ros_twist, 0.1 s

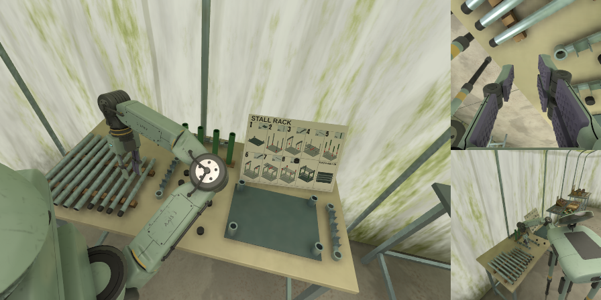R 374 340 165, -8 -26 -96, 96 24 -14, 29. Base. Camera 344 -230 781, 43 57 -70, 84 -53 9

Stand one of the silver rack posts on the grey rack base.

twist: {linear: {x: 0.012, y: 0.046, z: -0.071}, angular: {x: -0.11, y: -0.09, z: -0.70}}
gripper: {position: 0.029}
cmd_vel: {linear: {x: 0.000, y: 0.000}, angular: {z: 0.00}}
